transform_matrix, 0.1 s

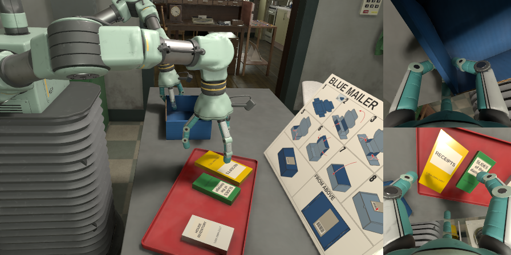R 599 -295 934, 7 0 -100, -64 -77 -5, 123, tips 0 -70 147, 60 35 146, -60 35 147. L 506 120 868, 19 0 -98, 3 -100 0, 13, tips 0 18 145, 9 -9 142, -9 -9 142. Base. Camera 478 -897 1308, 9 88 -47, 100 -8 4
right matrix: 0.767 -0.637 0.074 0.599 -0.639 -0.769 0.000 -0.295 0.057 -0.048 -0.997 0.934; gripper: 0.123; thumb: 0.000 -0.070 0.147; index: 0.060 0.035 0.146; middle: -0.060 0.035 0.147
left matrix: 0.981 0.026 0.193 0.506 0.026 -1.000 0.002 0.120 0.193 0.003 -0.981 0.868; gripper: 0.013; thumb: 0.000 0.018 0.145; index: 0.009 -0.009 0.142; middle: -0.009 -0.009 0.142
base: 0.000 0.000 0.000

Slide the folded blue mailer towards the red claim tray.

right matrix: 0.747 -0.664 0.004 0.627 -0.664 -0.747 -0.001 -0.292 0.004 -0.002 -1.000 0.909; thumb: 0.000 -0.069 0.147; index: 0.060 0.035 0.147
left matrix: 0.981 0.027 0.193 0.506 0.027 -1.000 0.004 0.120 0.193 0.001 -0.981 0.868; gripper: 0.032; thumb: 0.000 0.025 0.146; index: 0.018 -0.012 0.145; middle: -0.020 -0.012 0.145
